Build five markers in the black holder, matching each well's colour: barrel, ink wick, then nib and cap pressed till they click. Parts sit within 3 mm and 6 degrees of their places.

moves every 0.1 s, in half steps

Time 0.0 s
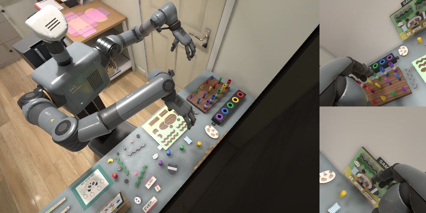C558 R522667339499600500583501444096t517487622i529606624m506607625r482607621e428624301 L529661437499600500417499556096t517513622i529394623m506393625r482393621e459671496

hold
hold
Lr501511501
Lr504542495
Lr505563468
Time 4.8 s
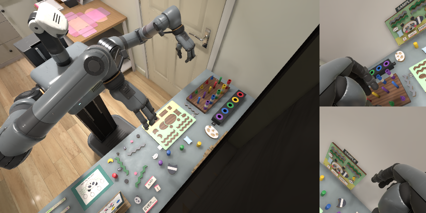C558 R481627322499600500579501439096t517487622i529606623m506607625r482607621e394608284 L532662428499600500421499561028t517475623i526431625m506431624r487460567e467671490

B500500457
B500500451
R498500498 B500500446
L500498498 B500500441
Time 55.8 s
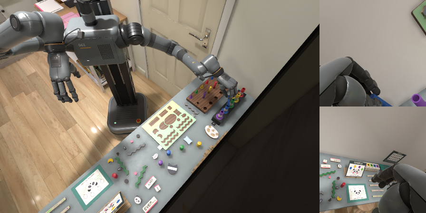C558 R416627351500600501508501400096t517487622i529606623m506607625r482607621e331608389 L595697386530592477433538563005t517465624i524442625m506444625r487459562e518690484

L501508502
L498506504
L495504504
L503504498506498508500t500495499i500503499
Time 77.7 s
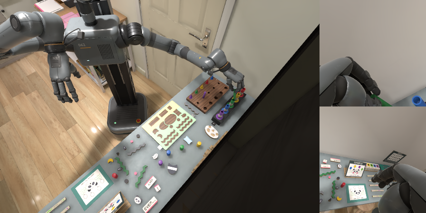C558 R416627351500600501508501400096t517487622i529606623m506607625r482607621e331608389 L605695396526595482424532557005t517464624i524443625m506443625r487459562e520688484

hold
L500506500498502501500
L500510500497502502500
L500512500
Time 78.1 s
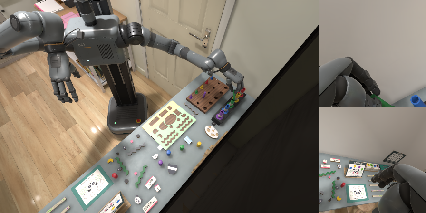C558 R416627351500600501508501400096t517487622i529606623m506607625r482607621e331608389 L605697396525595480424532557005t517464624i524443625m506443625r487459562e520688484

L498508501
L497506502
L495504504501500502500
L503504498507500510500
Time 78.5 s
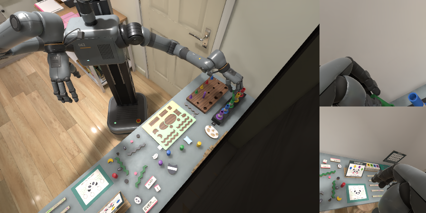C558 R416627351500600501508501400096t517487622i529606623m506607625r482607621e331608389 L604698397524595481424530557005t517464624i524443625m506443625r487459562e519689484

L513504491513500518500
L521510485518500524500
L523514484518500524500
L515506489512500513500
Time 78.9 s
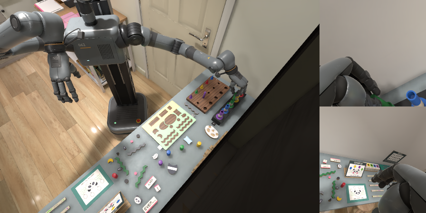C558 R416627351500600501508501400096t517487622i529606623m506607625r482607621e331608389 L607701394509599492421512560005t517464624i524443625m506443625r487459562e526681476

hold
hold
L500498503500500500500
hold
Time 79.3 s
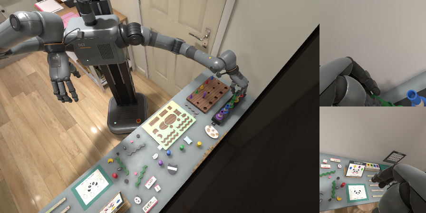C558 R416626351500600501508501400096t517487622i529606623m506607625r482607621e331608389 L608701394507600494421509560005t517464624i524443625m506443625r487459562e527680475

L500500500
L500502500501500502500
L505512496506498508500
L510522493509498513500
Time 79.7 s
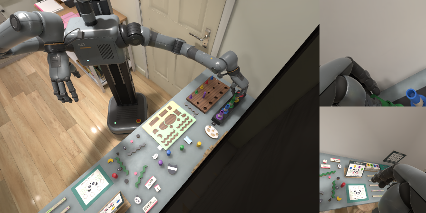C558 R416627351500600501508501400096t517487622i529606623m506607625r482607621e331608389 L608702394505600496420506560005t517464624i524443625m506443625r487459562e528679474

L508534494507500510500
L503540498
L500536500
L498524501t501496499i500502499m500502499
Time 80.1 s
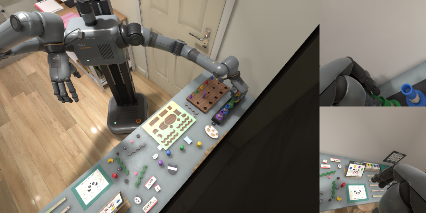C558 R416627351500600501508501400096t517487622i529606623m506607625r482607621e331608389 L609710393500600499420501560005t517464624i524443625m506443625r487459562e528679471

L498514501t500499500i500501500m500501500
L500508500t500501500i500499500m500499500
Lt500501500i500499500
Lt500502500i500498500m500498500
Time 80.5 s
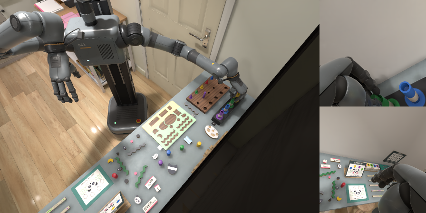C558 R416627351500600501508501400096t517487622i529606623m506607625r482607621e331608389 L609712393500600499420501560008t517466624i524442625m506441625r487459562e528680471

Lt500502500i500497500m500497500
Lt500505500i501494500m500494500r500500501
Lt500506499i501493499m500494499r500501503
Lt500504499r500501504
